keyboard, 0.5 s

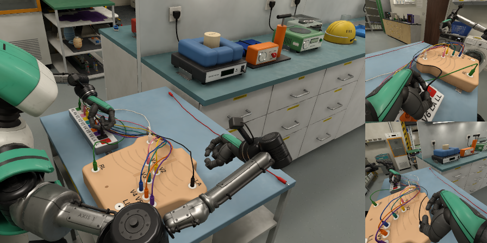R 86 523 634, -68 73 6, 9 0 100, 5, tips 18 33 106, 18 61 108, 6 44 74, -10 40 66, -21 39 59. L -262 620 891, 1 73 -68, -100 2 0, 0, tips 19 -37 105, 19 -57 107, 6 -44 74, -10 -40 66, -22 -39 59. Base. Camera 1523, 3 53 84, 100 -5 0

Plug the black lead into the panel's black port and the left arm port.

R> x1 L> d1 f11 thumb 2 -15 -10 index 4 15 -10 middle 0 0 -3 ring 0 0 -3 little 1 0 -2
